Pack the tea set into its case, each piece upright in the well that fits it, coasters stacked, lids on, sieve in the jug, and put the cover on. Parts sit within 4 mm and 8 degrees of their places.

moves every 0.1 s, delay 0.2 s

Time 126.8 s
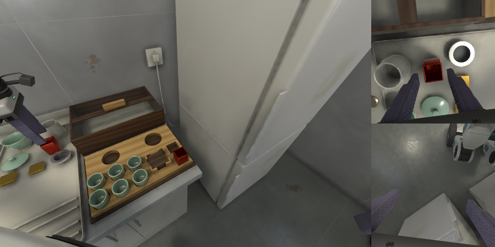C544 R591572260500600500403500523128e630511196 L371600333500600500557500418053e367537258

L500518501
L500518500
L500515500500500500460
L500510500500500500460
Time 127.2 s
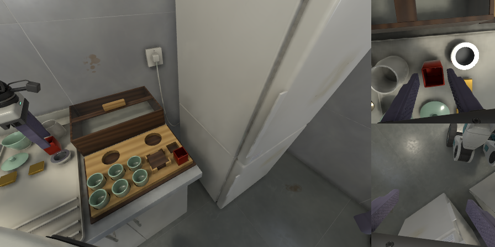C544 R591572260500600500403500523128e630511196 L371607333500600500558500419053e367537258

L500505500500500500460
L500502500500500500460
L500501500500500500490
L500501500500500500490
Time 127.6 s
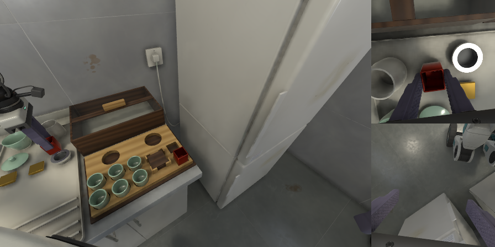C544 R591572260500600500403500523128e630511196 L371609333500600500558500419039e367538259

L500501500500500500490
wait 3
L500495500
L501488500
L503476500
L507467500
L516462500
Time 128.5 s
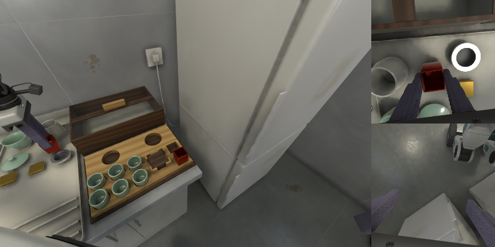C544 R591572260500600500403500523128e630511196 L372604333500600500558500419039e367537258

L525462500
L534468500
L542476500500501500500
L549487500
